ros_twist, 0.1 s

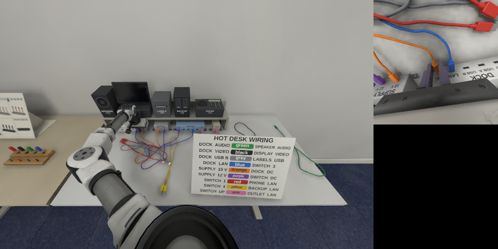R 855 314 28, 22 0 -98, 0 100 0, 15. Base. Head 0 43. Camera 252 0 654, 73 0 -68, 0 -100 0

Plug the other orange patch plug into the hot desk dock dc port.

twist: {linear: {x: 0.024, y: 0.000, z: 0.000}, angular: {x: 0.00, y: 0.00, z: 0.00}}
gripper: {position: 0.000}
cmd_vel: {linear: {x: 0.000, y: 0.000}, angular: {z: 0.00}}
head: {pan: 0.00, tilt: 0.00}
